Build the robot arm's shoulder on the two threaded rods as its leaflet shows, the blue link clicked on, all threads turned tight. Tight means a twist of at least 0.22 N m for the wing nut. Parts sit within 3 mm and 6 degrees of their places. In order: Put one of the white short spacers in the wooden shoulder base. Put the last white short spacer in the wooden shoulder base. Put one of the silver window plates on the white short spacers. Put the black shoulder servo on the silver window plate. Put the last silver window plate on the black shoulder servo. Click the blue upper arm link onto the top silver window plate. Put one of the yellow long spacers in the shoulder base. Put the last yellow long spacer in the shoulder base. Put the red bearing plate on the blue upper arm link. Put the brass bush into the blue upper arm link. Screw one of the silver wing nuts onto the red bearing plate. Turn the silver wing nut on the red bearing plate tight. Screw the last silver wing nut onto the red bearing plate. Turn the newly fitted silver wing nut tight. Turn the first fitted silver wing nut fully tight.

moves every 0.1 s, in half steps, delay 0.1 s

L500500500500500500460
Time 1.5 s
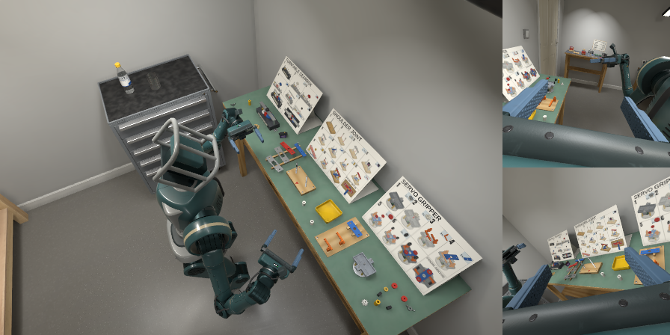C553 R518772367552507585579533449110e453834326 L485759471544507411410505456110e425821531

L507506497502498500460
L517516495504496503460
L537534489509492506460
L557554481514486509460
L577572475520482512460
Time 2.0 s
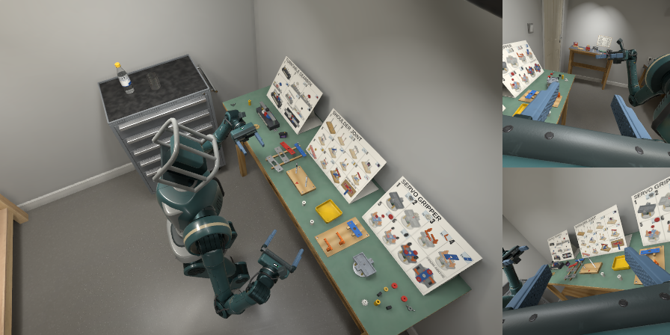C553 R518772367552507585579533449110e453834326 L490764469548513413412504452074e426820531

L587584473523480517466
L592590472523478519500e535496487
L591594474523478519500e541502478
L591596474521478519500
L589598473521478519500
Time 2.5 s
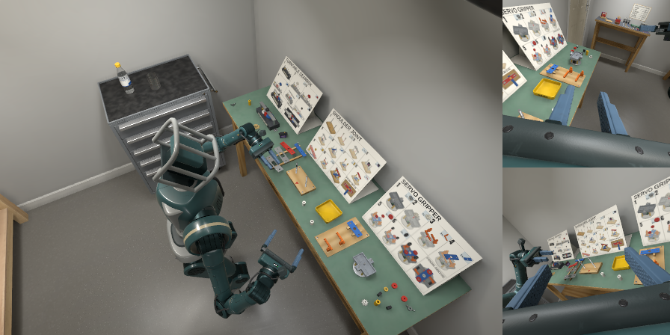C553 R518772367552507585579533449110e453834326 L513788462558538428421502438036e433819528

L587598475518478520500
L583600474518478520500
L581604476518480520500
L576606477516482520500
L570604479512482519500
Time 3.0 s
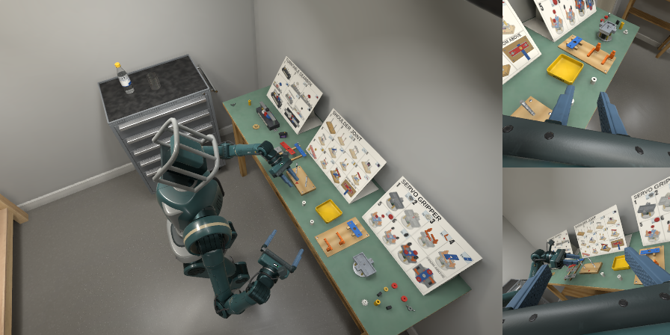C553 R518772367552507585579533449110e453834326 L536815455561559447434501425036e446820518

L561602482511484517500
L546594485508488512500e519516455
L531580490507492507500e507518465
L516560493503494505500
L507536497
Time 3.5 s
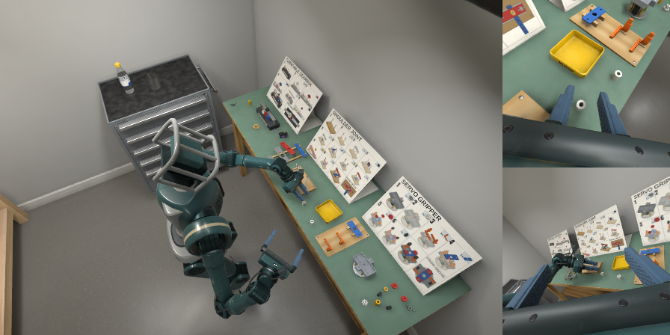C553 R518772367552507585579533449110e454834325 L548838451558570458441500419036e452823507

L502520500
hold
L500502500
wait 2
L500504500
L498510500
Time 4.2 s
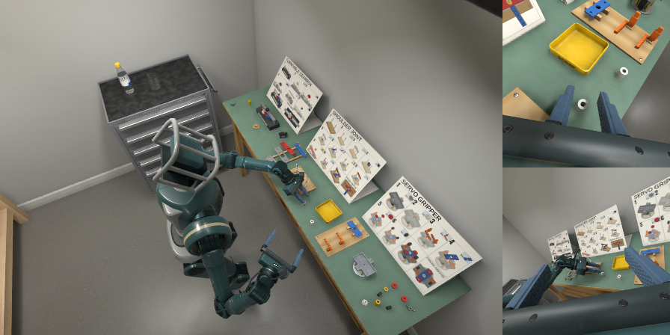C553 R518772367552507585579533449110e454834325 L548843451558571459443500418036e452824506

L498522498
L500534500
L500540500
L500538500
L500530500
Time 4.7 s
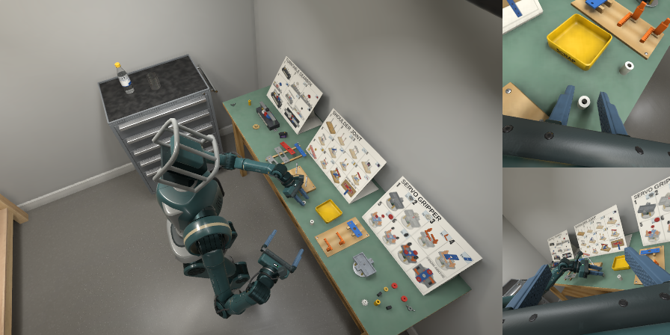C553 R518772367552507585579533449110e454834325 L548849451558571459443500418036e450826505

L500520500
L500508500
hold
L500500500500500500464
hold
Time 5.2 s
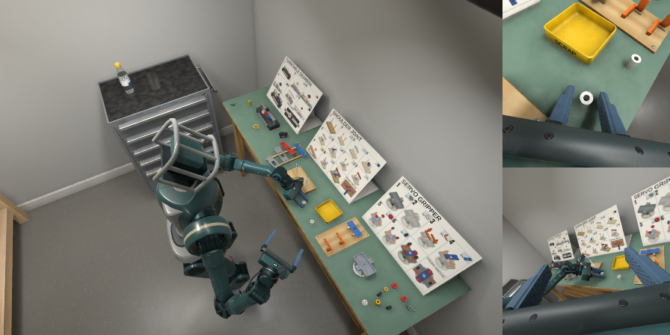C553 R518772367552507585579533449110e454834325 L548855451558570459443500418036e449827504

hold
hold
hold
hold
hold
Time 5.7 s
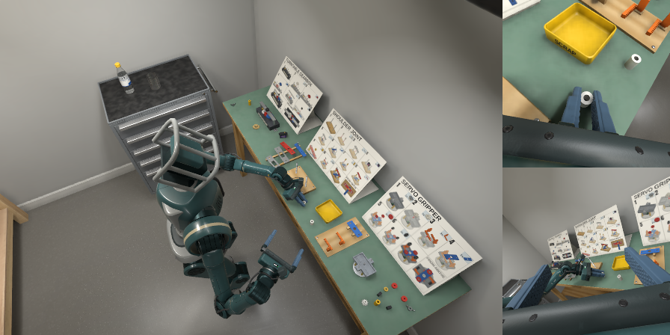C553 R518772367552507585579533449110e454834325 L548855451558571459443500418016e449827504

hold
L500490500
L500476502
L498458508
L497444516
L490428537
L485420562
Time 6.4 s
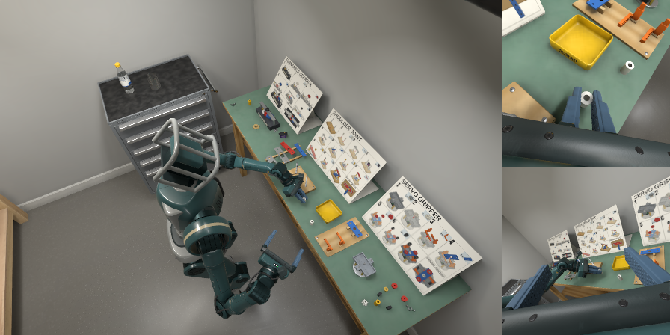C553 R518772367552507585579533449110e454834325 L548846452558570459443500418016e450825507

L480426586
L478440600502502502500e478474557
L476452609
L475460611
L476470609
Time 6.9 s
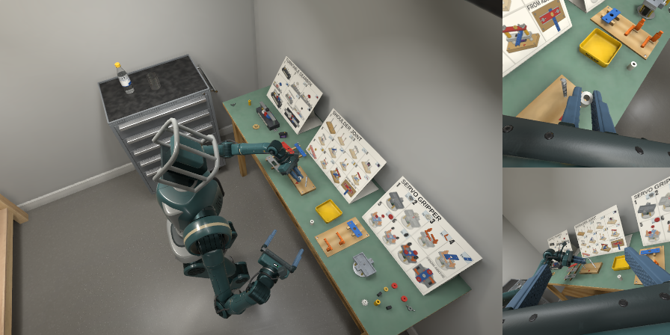C553 R518772367552507585579533449110e454834325 L543829475557571459442500418016e446818521

L479478602
L482486586
L486490567
L491496545
L494498527
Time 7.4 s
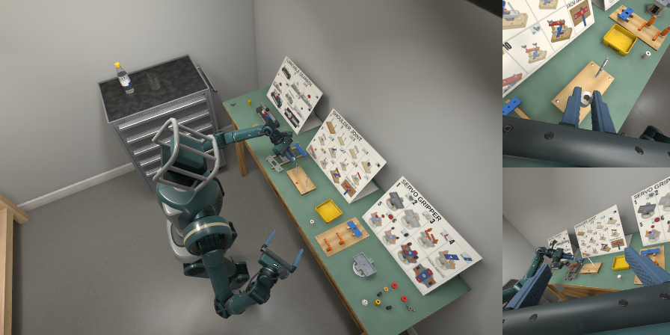C553 R518772367552507585579533449110e454834326 L537823500557571459442500418016e437812532

L498500512
hold
hold
L509502494
L519504486500498498500
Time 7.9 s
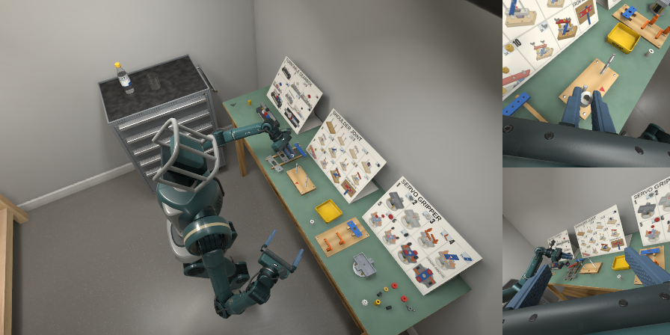C553 R518772367552507585579533449110e454834325 L536823504557571459442500418016e436812533

L529510479
L531516478498500498500
L521516486
L509514494
L502512498
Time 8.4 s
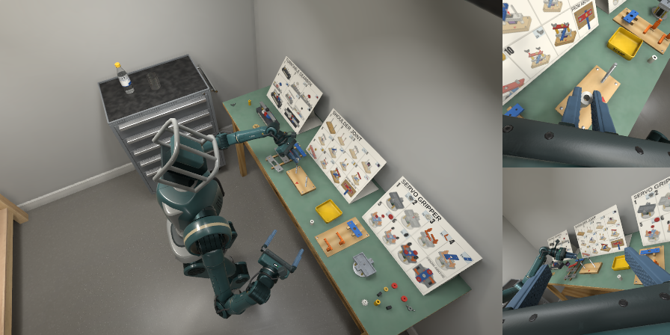C553 R518772367552507585579533449110e454834325 L543826500558570459443500418016e441813530

L500508500
L500506500
L500506500
hold
L500502500
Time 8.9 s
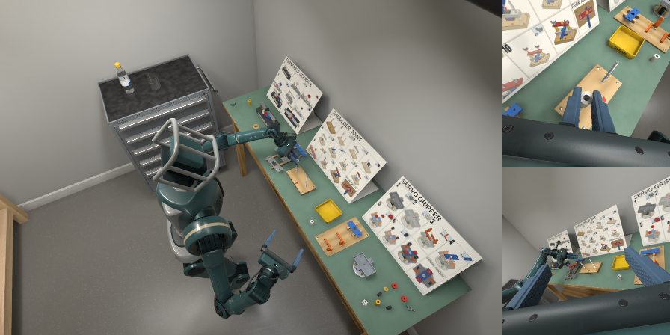C553 R518772367552507585579533449110e454834325 L543828499559570459443500418016e440814529

hold
hold
L500510500
L500524500e496512491
L500544500e492520488
L500558500e490522488
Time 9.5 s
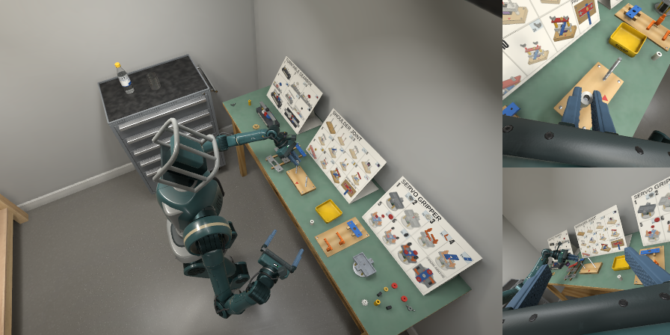C553 R518772367552507585579533449110e453834326 L543831499558570459442500418016e440815529

L500566500
L502564500500500500500
L500556500
L500542500
L500526500
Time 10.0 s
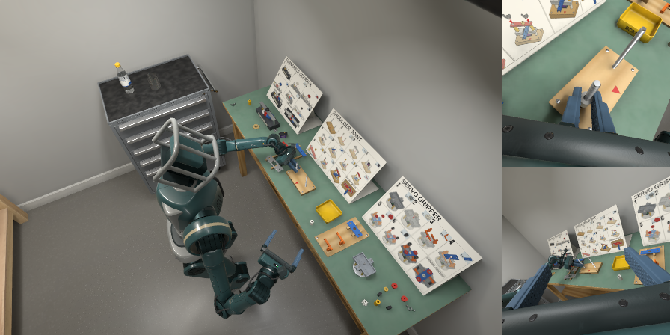C553 R518772367552507585579533449110e453834326 L543848499558570459442500418016e437820526

L500514502
L500506502
L500502500
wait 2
R506508509496498501460 L500502500500500502511
R514518521492496500460 L500500500
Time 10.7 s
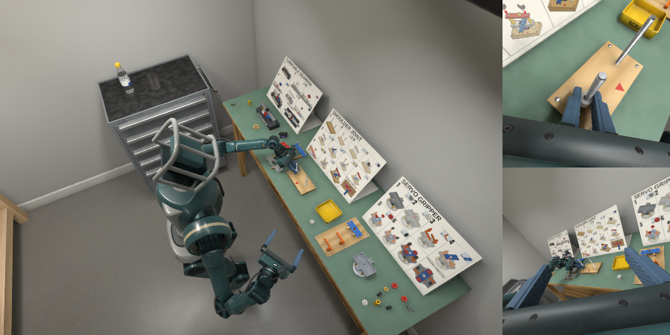C553 R518772367552507585579533449110e453834326 L543850499558570459443500418016e436821525

R525534540485494501460 L502488500
R535548558479492502460 L500472500
R544564574473488503460 L500454500
R549574581471486504460 L500440500
R550580584469486504463 L500418500
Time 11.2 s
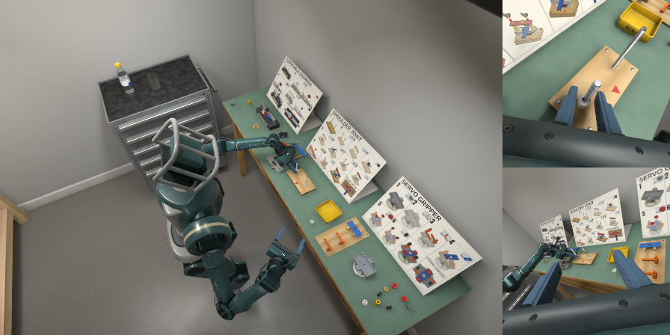C553 R524781378547518586582528450078e457832323 L543846499558571459443499418027e437819526

R551580582467488501500e557476493 L496408501500502500503
R551582580467488501500e564478505 L482418507
R549584577469488502500e566482516 L462440515500504500500
R549586577469488500500e566488528 L427464528500506500500
R548588575469488500500e563494541 L398482538500508500500e414500540
